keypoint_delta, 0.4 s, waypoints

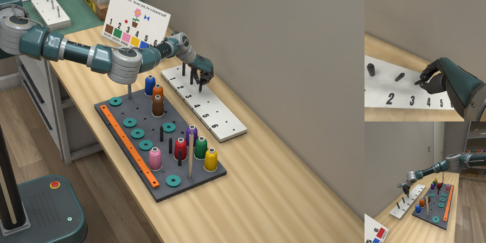R 104 1255 1650, 0 100 0, 97 0 24, 5, tips 15 36 125, 24 55 125, 6 56 126, -10 41 61, -21 40 55. Base. Camera 2140, 2 67 75, 100 -2 0

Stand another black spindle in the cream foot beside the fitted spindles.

R497509500505500501496500499t500505499i499497499m500497499r500500500l500500500 B500500500
